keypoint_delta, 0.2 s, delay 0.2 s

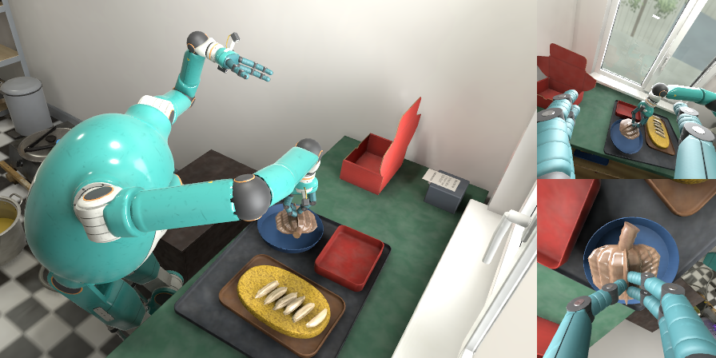R 137 872 969, -2 99 13, -99 0 -13, 0, tips 0 -8 145, 12 8 146, -12 8 146. L -3 575 1246, 82 18 -54, -46 -34 -82, 126, tips 0 75 145, 12 -74 147, -12 -74 147. Base. Camera 986, 4 62 79, 100 -6 0

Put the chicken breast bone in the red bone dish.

R562499460509500495509500506t500523486i500481491m500481490 L500500500 B500500500
